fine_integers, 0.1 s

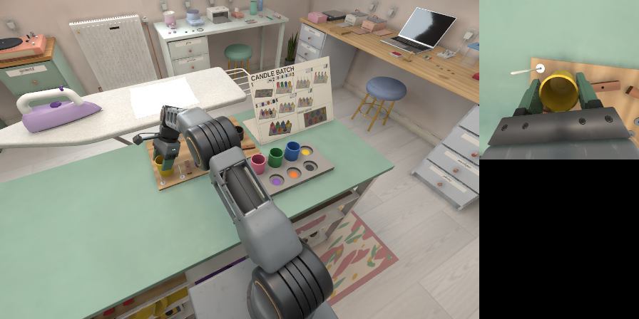R 628 156 67, -13 45 -89, 96 27 -1, 55. Base. Head -26 48. Camera 11 132 687, 60 -29 -74, -44 -90 0
62795,15609,6744,-16454,-21711,-3978,5468,0,0,0,-4546,8380

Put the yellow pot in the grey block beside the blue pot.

62798,15616,8034,-16458,-21717,-3983,4639,-1,-2,0,-4550,8378
